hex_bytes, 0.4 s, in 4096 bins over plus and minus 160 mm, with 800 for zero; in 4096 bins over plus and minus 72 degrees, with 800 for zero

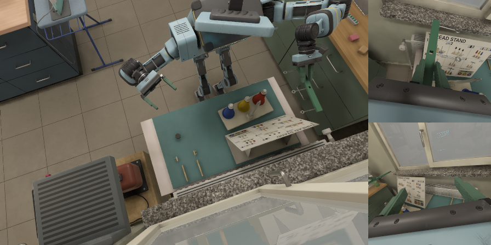R -148 839 378, 74 12 -66, -67 2 -74, 110. L 510 913 483, 18 64 -75, -97 1 -22, 22. Base. Camera 2037, -7 95 29, 100 7 0

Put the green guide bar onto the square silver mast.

6B386C80080D6567E40008089E58506B6806915FFF800800800
